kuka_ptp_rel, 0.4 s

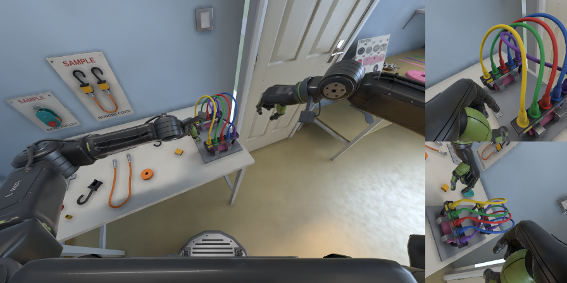R joints 100 63 -91 114 84 -50 -6, 502 -195 1062, 30 -7 -95, 55 83 11, 16, tips 15 25 124, 15 69 125, 6 43 74, -10 40 66, -21 39 59. L joints 68 39 -79 114 34 -71 96, 514 61 932, 10 -38 -92, -98 -19 -3, 13, tips 15 -27 124, 15 -67 125, 6 -44 74, -10 -41 66, -21 -39 59. Torso joints 428. Base. Head 0 50. Camera 100 -1 1393, 64 0 -77, 0 -100 0

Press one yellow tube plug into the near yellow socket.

R: GRIP(15.7)
L: PTP_REL {A1 -0.39, A2 -4.85, A3 -0.49, A4 -2.94, A5 -1.91, A6 -2.07, A7 1.28}
L: GRIP(11.8)
L: SET_thumb({thumb_x -0.9, thumb_y 4.1, thumb_z 1.1})
L: SET_index({index_x -0.9, index_y -2.2, index_z 1.4})
L: SET_middle({middle_x 0.2, middle_y 0.3, middle_z 1.0})
